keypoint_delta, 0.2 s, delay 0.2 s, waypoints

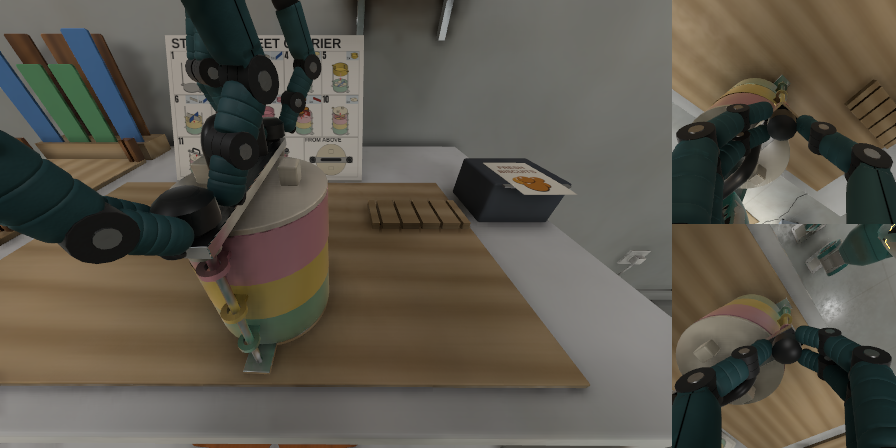R -66 50 88, 0 100 0, -50 0 -86, 20, tips 0 -19 145, 12 18 146, -12 19 147. L -64 50 234, 0 100 0, 76 0 65, 20, tips 0 19 145, 12 -18 146, -12 -19 147. Base. Head 0 37. Camera 234, 0 60 80, 100 0 0

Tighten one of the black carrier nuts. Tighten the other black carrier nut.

R500500498500500474500500526t500511496i500492497m500489497 L502500498490500476510500524t500483492i500512495m500514495 B500500500
